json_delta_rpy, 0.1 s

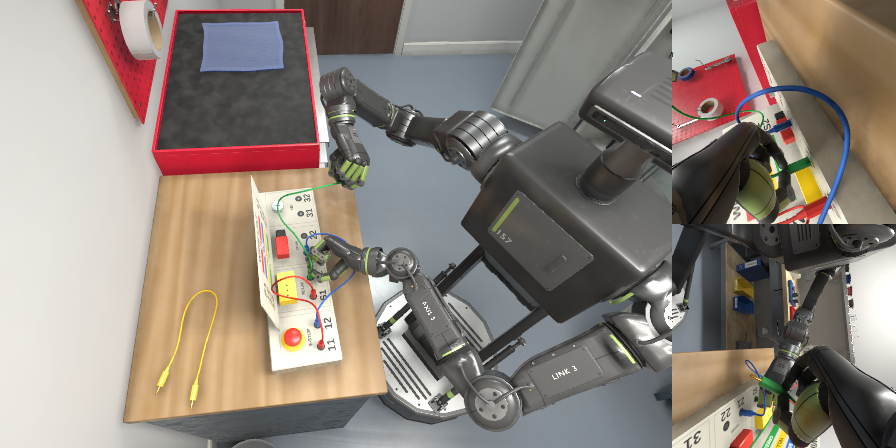R 268 -361 181, 61 22 -76, -21 97 11, 0, tips 18 37 106, 19 55 108, 7 45 63, -10 42 56, -22 42 51. L 419 -267 78, 91 -17 -37, 19 98 1, 0, tips 17 -36 107, 19 -53 108, 7 -45 63, -10 -43 56, -22 -42 51. Base. Camera 622 57 901, -34 -40 -85, -82 57 6

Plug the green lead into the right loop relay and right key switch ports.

{"left": {"position": {"x": 1.4, "y": -1.5, "z": 11.6}, "rotation": {"roll": -0.6, "pitch": -0.7, "yaw": -0.2}}}
